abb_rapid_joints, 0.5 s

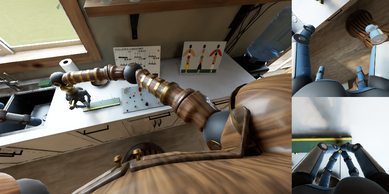R joints -16 75 -86 63 75 -87 40, 602 321 63, 0 0 -100, 77 64 -1, 9, tips 0 -15 178, 14 -1 179, 0 14 179, -15 -1 179. L joints 99 102 -38 144 -39 107 -23, 265 361 484, 0 0 -100, 15 -99 0, 195, tips 0 110 179, 110 0 179, 0 -110 179, -110 0 179. Torso joints 429. Base. Camera 102 -16 750, 52 -17 -84, -30 -95 0
T_ROB_R: MoveAbsJ [-16.5,74.9,-85.9,62.8,74.8,-86.8,39.7], vmax, fine, tool0;
T_ROB_R: g_MoveTo 9.5;
T_ROB_R: Set_thumb [0.0,-15.0,177.9];
T_ROB_R: Set_index [14.3,-0.5,178.7];
T_ROB_R: Set_middle [0.2,14.0,178.5];
T_ROB_R: Set_ring [-14.6,-0.5,178.6];
T_ROB_L: MoveAbsJ [99.5,101.8,-38.2,144.1,-39.3,106.7,-23.4], vmax, fine, tool0;
T_ROB_L: g_MoveTo 195.4;
T_ROB_L: Set_thumb [0.0,109.8,178.8];
T_ROB_L: Set_index [109.8,0.0,178.8];
T_ROB_L: Set_middle [0.0,-109.8,178.8];
T_ROB_L: Set_ring [-109.8,0.0,178.8];
Set_torso [429.2];
Set_base [0.0,0.0,0.0];

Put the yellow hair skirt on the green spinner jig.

T_ROB_R: MoveAbsJ [-16.4,74.8,-86.0,63.0,74.6,-86.5,39.8], vmax, fine, tool0;
T_ROB_R: g_MoveTo 14.5;
T_ROB_R: Set_thumb [0.0,-16.8,177.8];
T_ROB_R: Set_index [17.2,-0.3,178.5];
T_ROB_R: Set_middle [0.2,17.0,178.3];
T_ROB_R: Set_ring [-17.5,-0.3,178.2];
